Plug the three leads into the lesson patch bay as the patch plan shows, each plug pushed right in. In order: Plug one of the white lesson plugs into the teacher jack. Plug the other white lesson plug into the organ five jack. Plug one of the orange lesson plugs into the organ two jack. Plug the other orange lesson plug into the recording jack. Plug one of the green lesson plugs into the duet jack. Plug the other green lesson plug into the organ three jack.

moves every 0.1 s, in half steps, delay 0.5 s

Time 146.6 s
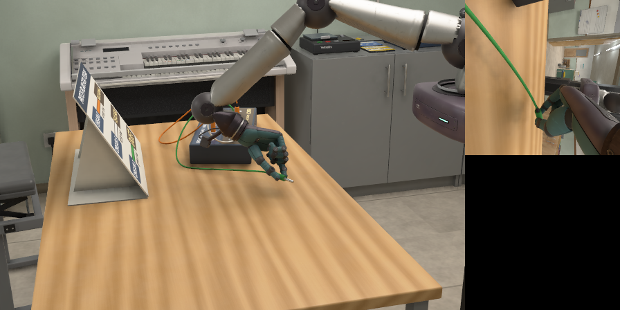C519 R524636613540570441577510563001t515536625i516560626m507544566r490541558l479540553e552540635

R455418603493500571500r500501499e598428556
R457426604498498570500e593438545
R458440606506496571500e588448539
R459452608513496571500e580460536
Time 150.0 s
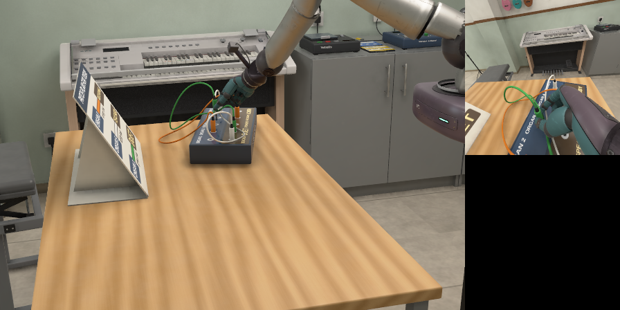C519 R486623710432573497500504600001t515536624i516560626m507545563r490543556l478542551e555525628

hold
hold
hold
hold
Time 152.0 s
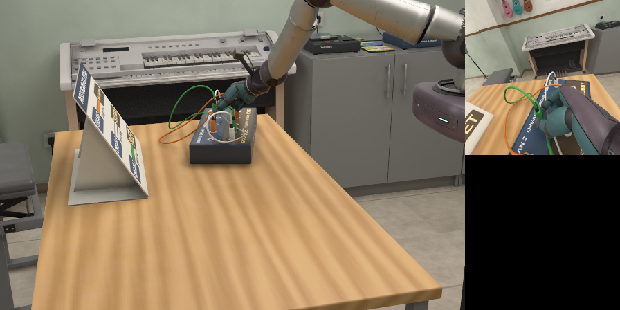C519 R486626709426568498499503600001t515536624i516560626m507545563r490543556l478542551e552532625

R501498498
Rt501515495
hold
hold
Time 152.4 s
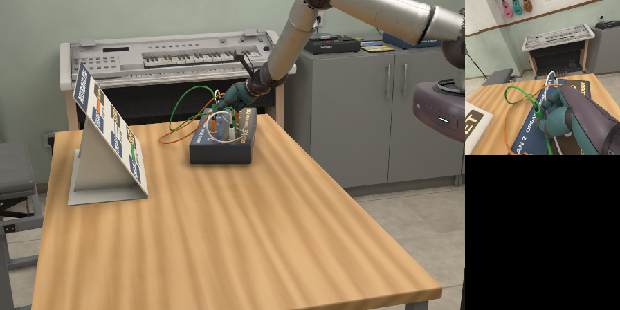C519 R486627709426567498500502600001t516536624i516559626m507545563r490543556l478542551e551532625

Rt501517495i502484494
R503498500t502519494i503482493
R504496501t502521492i504480491
R504496501i504479492
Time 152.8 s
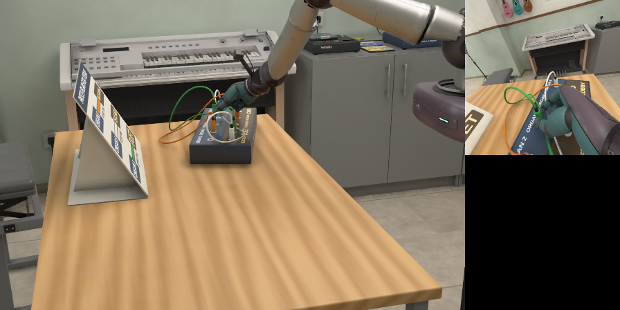C519 R485626709426568498499503600001t515536624i516559626m507545563r490543556l478542551e552532625

Rt501515494i500484494
R504498501t502509497i496490497m500501499
R503500500
R503504500
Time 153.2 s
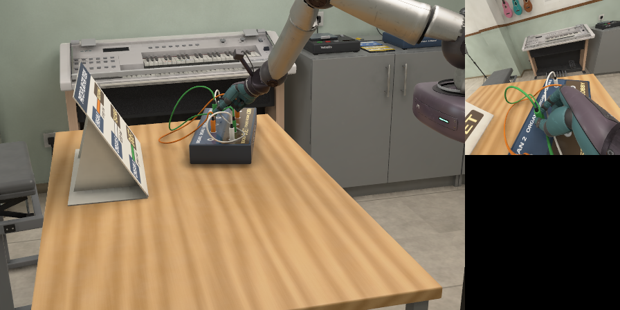C519 R486626709426568498499503600000t516536625i517559626m507545563r490543556l478542551e552532625

R503506500
R501506498
R503506500
R501506498
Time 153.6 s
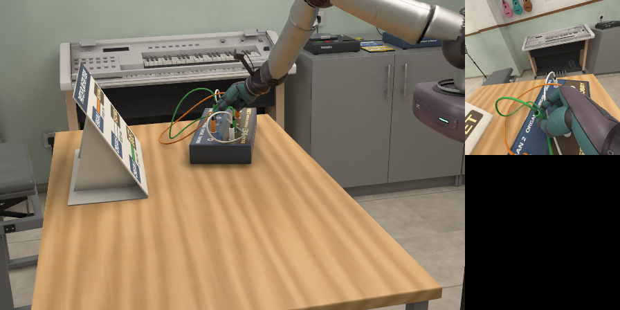C519 R486626709426568498499503600001t513536624i516559626m507545562r490543556l478542551e552531625

R503506500
hold
R503502500
hold
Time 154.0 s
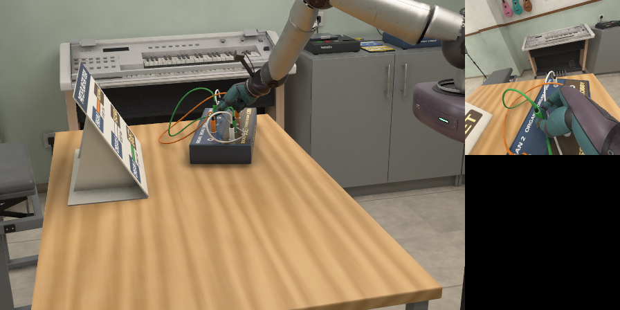C519 R486627709426568498500503600001t514536624i516560626m507546562r490543556l478542551e551533625

hold
hold
R501504498t502512497i502487496m500500501
R501508498t502514496i502486495
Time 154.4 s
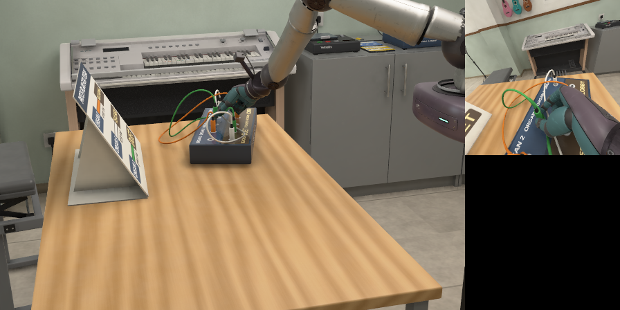C519 R486628709426568498499503600001t514536624i516560626m507546562r490543556l478542551e551533625

R501512498t502516495i502484494
R503514500t502519493i503481492
R503516500t502522491i504479491
R501518498t502525490i504477490
R501512498t502527489i502474488
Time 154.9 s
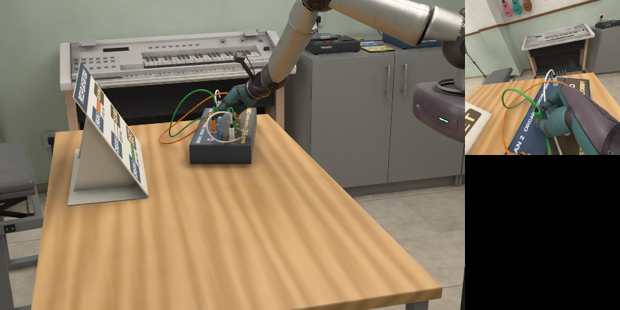C519 R486629709426567498500503600001t515536625i516559626m507545562r490543556l478542551e551534625

Rt503529487i501471486
hold
Rt503529487
hold
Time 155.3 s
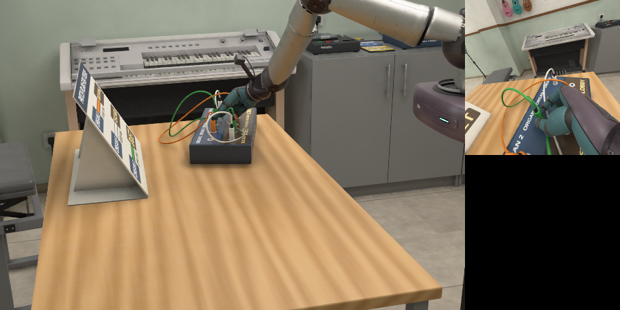C519 R486631709426567498500503600001t516537624i520559626m507546563r490543556l478542551e550536625

R501506498i505472486
R501502498t502521491i504479491m500500502r500499502l500499501
R501498498t500505497i500494497m499498507r500499504l501498506
R498488499501500496500t498493500i495504499m499497509r500497507l501498505
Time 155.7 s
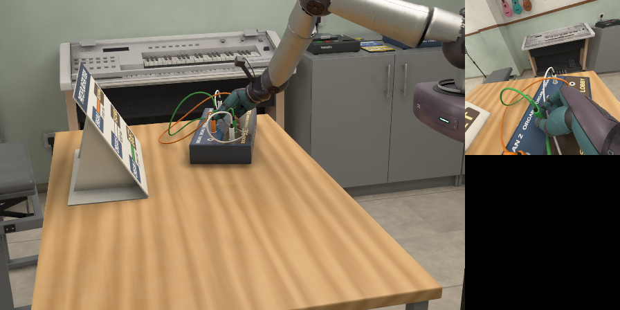C519 R486631710426567498500502600000t516537624i516558626m507546563r490543556l478542551e550536625

R494478501504500488500t498492500i491506499m500499508r500498507
R496470499505500479500t500492501i496506500m500500505l500500502
R496464499504500474500t500494500i497504500l500500502
R494462501501500464500t500497500i499501500r500500502
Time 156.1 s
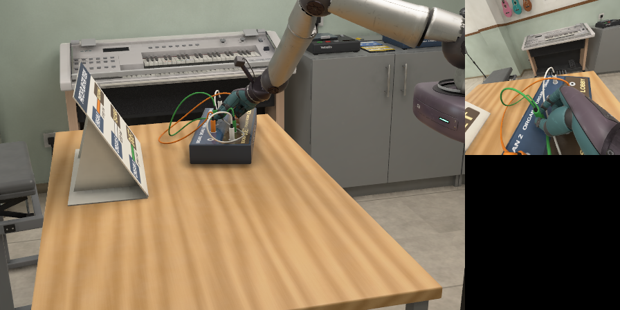C519 R486632709426568498500503600000t517537624i525558626m507545564r490542557l478541552e550536625

R494464501501500458500t501500500l500500502
R494470501501498461500t500502500i500499500
R497478500502498470500
R498486499t500501500
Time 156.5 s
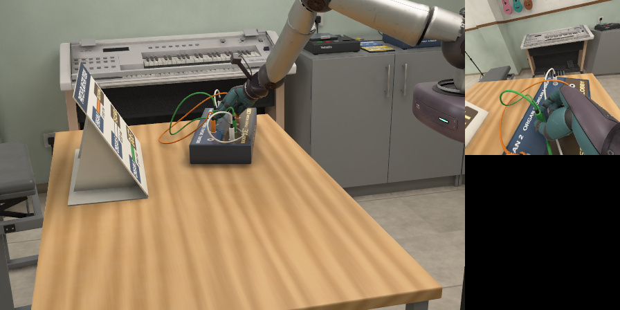C519 R485628709432573499500501600010t515529624i515565625m506543574r490540565l479539557e552531625

R501492498500500493500
hold
R503498500
hold
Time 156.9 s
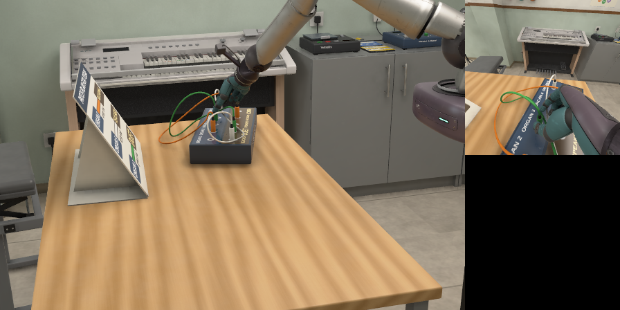C519 R485624710450587499500500600011t515528624i515565625m506543574r490540566l478539559e558523632

Rt500504500i500496500
R501502498
R502504497t500504500i501495500
R502504497t500504500i501495500
